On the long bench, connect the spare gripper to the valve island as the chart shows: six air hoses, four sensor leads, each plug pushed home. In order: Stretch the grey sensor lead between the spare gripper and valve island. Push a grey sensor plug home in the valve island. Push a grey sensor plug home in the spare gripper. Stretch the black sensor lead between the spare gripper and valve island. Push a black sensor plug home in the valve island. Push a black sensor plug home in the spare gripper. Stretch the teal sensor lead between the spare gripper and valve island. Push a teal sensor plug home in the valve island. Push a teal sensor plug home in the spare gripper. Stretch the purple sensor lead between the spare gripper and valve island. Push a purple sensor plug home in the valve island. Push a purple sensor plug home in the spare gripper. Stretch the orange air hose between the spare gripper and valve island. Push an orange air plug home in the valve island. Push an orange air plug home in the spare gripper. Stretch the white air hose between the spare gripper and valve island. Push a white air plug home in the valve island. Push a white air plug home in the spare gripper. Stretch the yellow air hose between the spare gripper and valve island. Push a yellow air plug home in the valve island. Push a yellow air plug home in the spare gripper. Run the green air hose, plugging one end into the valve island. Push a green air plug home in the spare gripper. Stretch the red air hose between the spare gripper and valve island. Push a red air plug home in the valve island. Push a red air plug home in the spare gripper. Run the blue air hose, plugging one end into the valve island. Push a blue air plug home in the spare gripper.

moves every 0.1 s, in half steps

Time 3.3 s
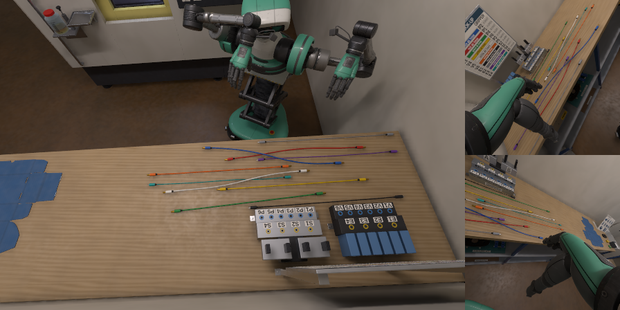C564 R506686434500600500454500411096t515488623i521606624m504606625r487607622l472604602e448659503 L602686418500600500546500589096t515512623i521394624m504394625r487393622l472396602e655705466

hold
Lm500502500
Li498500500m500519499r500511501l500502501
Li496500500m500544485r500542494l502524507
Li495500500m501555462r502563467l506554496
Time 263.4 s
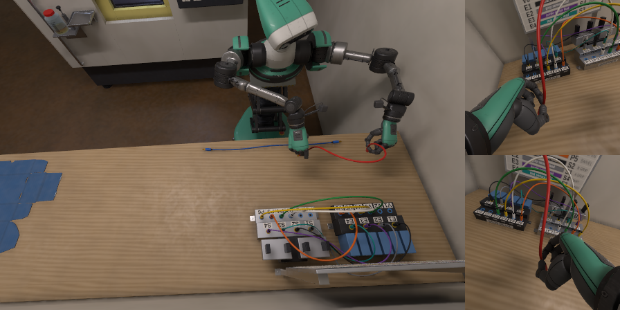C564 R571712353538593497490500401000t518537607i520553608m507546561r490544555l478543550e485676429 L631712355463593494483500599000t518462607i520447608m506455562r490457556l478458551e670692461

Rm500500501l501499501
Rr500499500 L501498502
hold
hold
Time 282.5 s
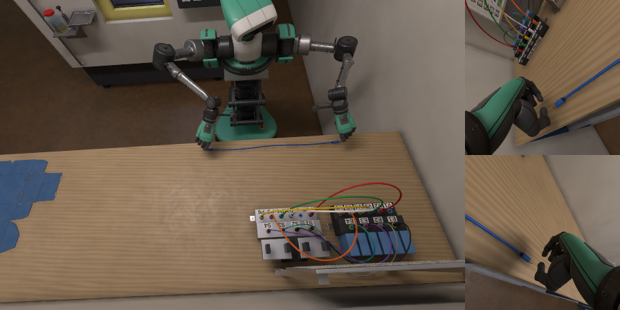C564 R457738380466594503492500400005t518532607i518561607m506544574r490540566l478539559e414676460 L621738386534594504488500599005t518468606i518439608m506456574r490460566l479461560e634697489

R502500499501500502500 L499502498499500498500
R510504498500498515500 L492504497502500488500
R518508497501498528500 L483510496504502479500
R525512493502498536500 L479514492503504472500
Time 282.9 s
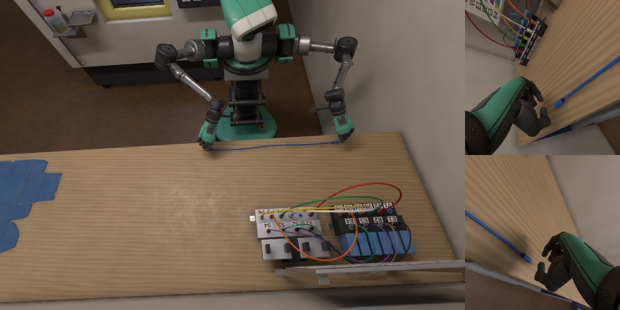C564 R459739379457590503493500400005t518532607i518561607m506544574r490540566l478539559e418675457 L620739386541591505489500599005t518468606i518439608m506456574r490460566l479461560e634697486

R525512493503498538500 L479516492503502472500
R524514496503496538500 L479514492503502471500
R523514497500496537500e562508467 L478516494503502471500
R523514497500496537500e558520467 L478516494503502471500
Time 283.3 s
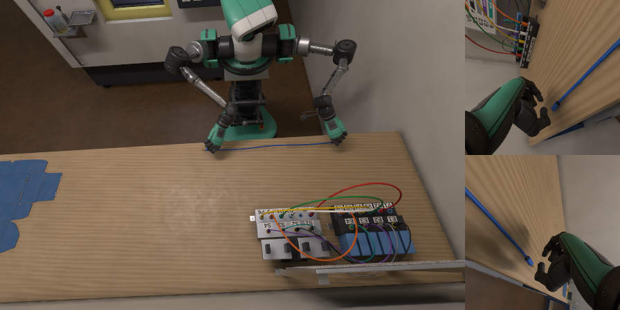C564 R463741378435576504494500400005t518532607i518561607m506544574r490540566l478539559e432674450 L617742384558581505491500600005t518468606i518439608m506456574r490460566l479461560e630696480

R522514495502496534500e557522469 L480514493504502474500
R514508496503498523500 L487508495502502484500
R506502498
hold
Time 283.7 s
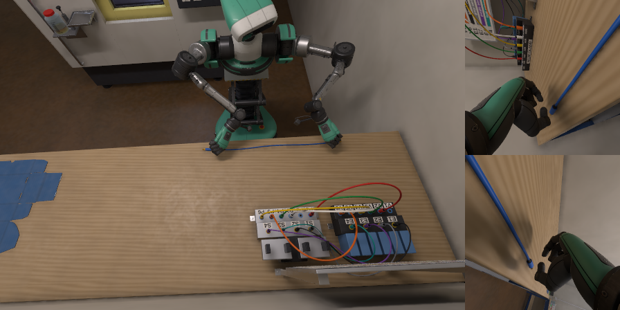C564 R465743377423564504496501400005t518532607i518561607m506544574r490540566l478539559e439677446 L614744383568573506492500600005t518468606i518439608m506456574r490460566l479461560e628695476

hold
hold
hold
R498498501
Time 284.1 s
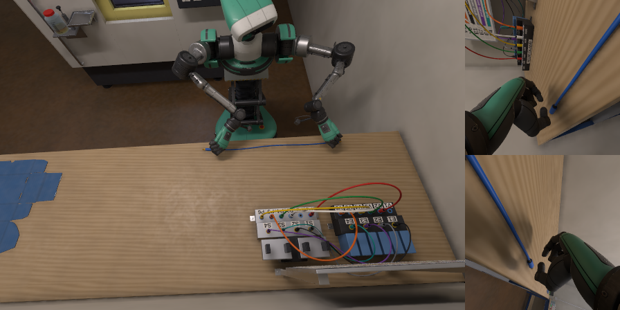C564 R465743377424564504496500400005t518532607i518561607m506544574r490540566l478539559e439677446 L614744383568573506492500600005t518468606i518439608m506456574r490460566l479461560e628695476

L501500502
hold
hold
hold
R500520500498498501500 L500520500
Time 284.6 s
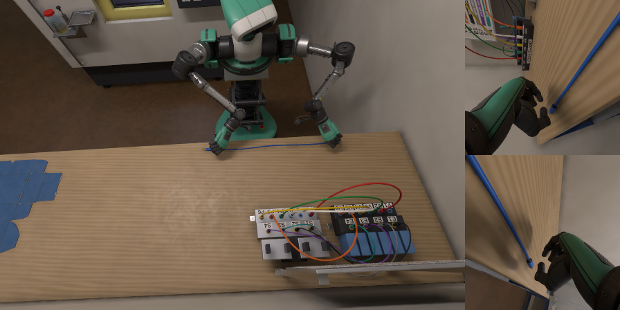C564 R465743377424564503496500400005t518532607i518561607m506544574r490540566l478539559e439677446 L614744383568573506492500600005t518468606i518439608m506456574r490460566l479461560e628695476

R501538502498496501500 L500538500
R501544502500496500500 L500544500502502499500
R500532500t500503500i500498501 L500532500t500497500i500503500
R499520503500498500500t500505500i500496501 L501520502t500495500i500505500
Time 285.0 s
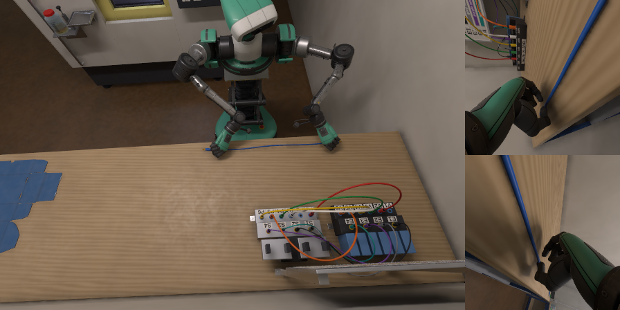C564 R465750377423564502498500400004t518533607i518561608m506544574r490540566l478539559e440680445 L614751383568573506492499600004t518467606i518439608m506456574r490460566l479461560e628698475

R499512503i500495500e496514495 L501510502i500505500
Ri501494500e491512495 L500504500i501505500e500496500
Ri501494500 Li501505500e497492497
Rt500501500 L500504500500500500500t500499500i501505500
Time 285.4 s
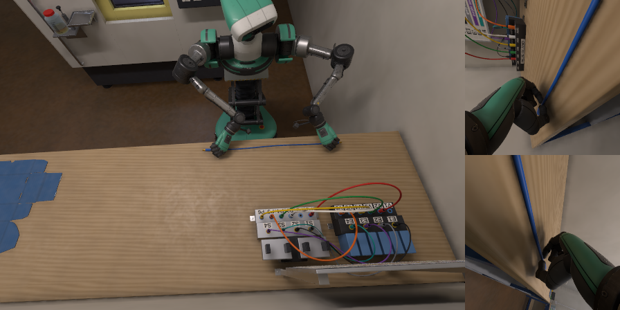C564 R465751377423564501499500400000t518537607i519556609m506543574r490540566l478539559e439682444 L614752383568573505492500600000t518463607i519444608m506456574r490460566l479461560e627697475

Rt500503499i501494498 Lt499498500i500505499
Rt500504499i501494498 Lt499496500i500506499
Rt500502499 Lt500495500
Rt500508495i501491494m500500499r500500499 Lt500500499i501502499
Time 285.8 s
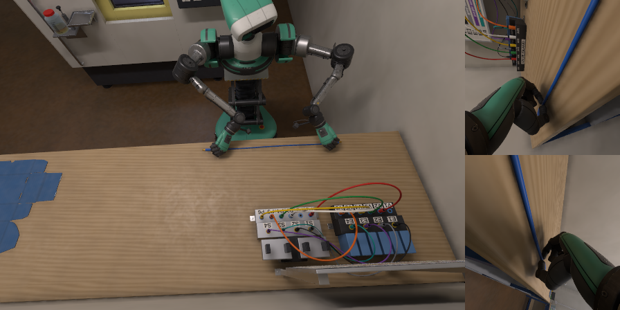C564 R465751377423564501499500400000t518537607i519554609m506544574r490540566l478539559e439682444 L614752383568573505493500600000t518463608i518445609m506456574r490460566l479461560e627697475

Rt501517489i503484488m500500497r500500497l501500497 Lt501491494i502510494m500500499r500500499l500500499
Rt503523484i505479483 Lt502483489i504517488m500500497r500500497l501500497
Ri505480484m500500497r500500497 Lt503477484i505522483
R502498499501500497500m500500497r500500497l501500498 L499502503501500502500i505521484m500500497r500500497l501499497
